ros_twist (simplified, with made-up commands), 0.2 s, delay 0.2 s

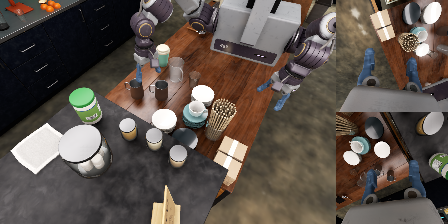R 411 -298 1443, 7 9 -99, 88 -47 2, 72. L 340 126 1443, 10 -16 -98, -67 -74 5, 72. Base. Camera 863 -39 1932, -54 -21 -81, -40 92 3

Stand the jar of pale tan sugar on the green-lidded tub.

right_twist: {linear: {x: 0.000, y: 0.000, z: 0.000}, angular: {x: 0.00, y: 0.00, z: 0.00}}
right_gripper: {position: 0.072}
left_twist: {linear: {x: 0.000, y: 0.000, z: 0.000}, angular: {x: 0.00, y: 0.00, z: 0.00}}
left_gripper: {position: 0.072}
cmd_vel: {linear: {x: 0.001, y: -0.009}, angular: {z: -0.01}}
